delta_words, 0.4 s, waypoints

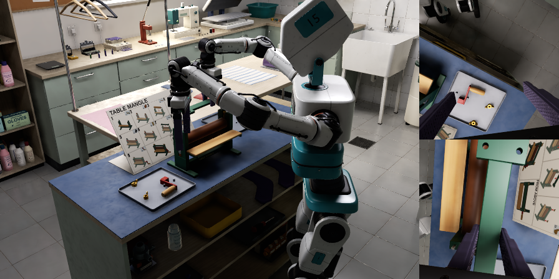R -17 672 1763, 1 100 0, -71 1 71, 38. L -106 634 1312, 0 100 0, -13 0 -99, 128. Base. Camera 922, -1 44 90, 100 2 0

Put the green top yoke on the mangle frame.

R left 23 down 11 near 83 tipaway 0 close 10 L right 0 tipaway 0
